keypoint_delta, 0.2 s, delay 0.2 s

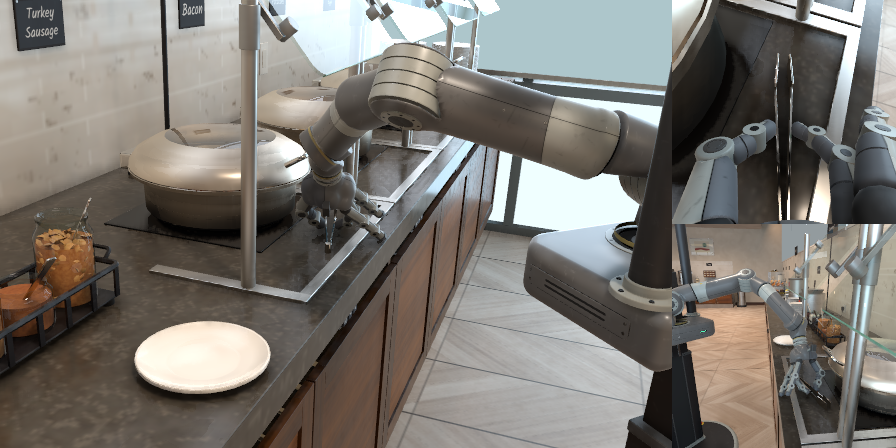R 13 550 1501, 6 79 61, 100 -2 -6, 18, tips 0 -22 174, 30 108 170, 0 19 177, -30 114 166. Camera 574, 2 35 94, 100 -5 0

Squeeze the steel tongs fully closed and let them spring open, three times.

R501500500463500503535500498t500481502i500510493m500519501r500511491
